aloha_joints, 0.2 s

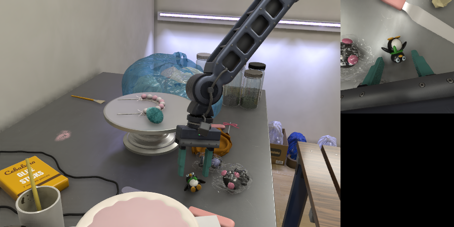R joints -56 48 48 112 151 -33 -92, 43 575 39, -31 0 -95, -45 88 15, 60. Camera -615 480 510, 88 22 -42, 26 -97 3
[-0.981, 0.837, 0.831, 1.959, 2.644, -0.579, -1.609, 0.54]

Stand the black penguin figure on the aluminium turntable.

[-0.982, 0.870, 0.835, 1.962, 2.591, -0.556, -1.569, 0.54]
